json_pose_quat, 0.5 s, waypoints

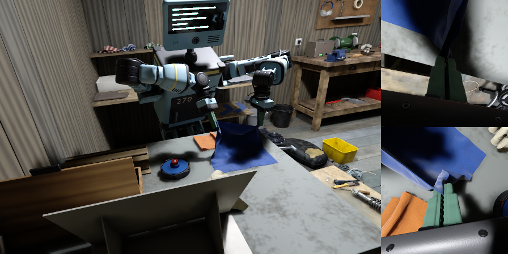R 481 -56 139, 51 8 -86, 58 -77 27, 2. L 515 167 111, 0 0 -100, -99 10 0, 3. Base. Camera 1285 -496 558, -84 34 -42, 40 91 -7
{"right": {"position": [0.481, -0.056, 0.139], "rotation": [0.053, 0.902, 0.338, 0.262], "gripper": 0.002}, "left": {"position": [0.515, 0.167, 0.111], "rotation": [0.002, 0.671, -0.742, -0.001], "gripper": 0.003}, "base": [0.000, 0.000, 0.000]}

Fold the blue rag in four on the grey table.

{"right": {"position": [0.493, -0.059, 0.142], "rotation": [0.003, 0.953, 0.204, 0.222], "gripper": 0.005}, "left": {"position": [0.522, 0.165, 0.114], "gripper": 0.005}}
